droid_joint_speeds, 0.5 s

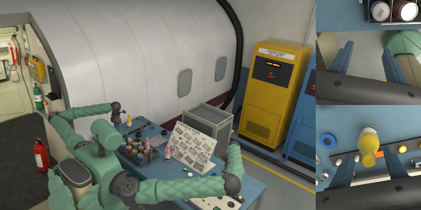R joints 111 51 -119 87 103 -78 31, 863 -421 139, 0 0 -100, 0 -100 0, 50. L joints 91 88 -75 133 101 -102 31, 499 461 240, 0 0 -100, -25 -97 0, 50. Torso joints 662. Base. Camera -604 -1103 1447, 63 62 -46, 71 -70 3

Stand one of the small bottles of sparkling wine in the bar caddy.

[0.00, 0.00, 0.00, 0.00, 0.00, 0.00, 0.00, 1.00, 0.00, 0.00, 0.00, 0.00, 0.00, 0.00, 0.00, 0.54, 0.000, 0.000, 0.000, 0.000]
